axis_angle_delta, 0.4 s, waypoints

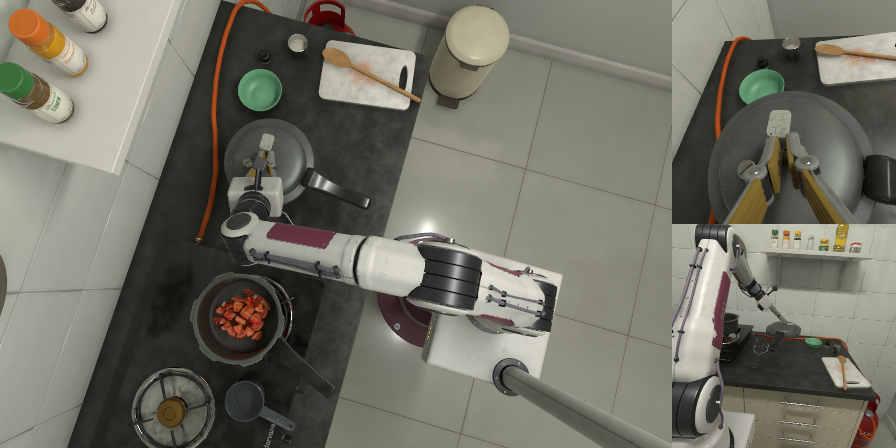R 639 -149 1055, 19 -68 -71, -96 -28 0, 8. Camera 414 62 2031, 4 -12 -99, -96 -28 0

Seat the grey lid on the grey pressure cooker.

position: -0.7 11.2 8.4; rotation: -0.04 -0.03 1.00 8.5; gripper: 0.0
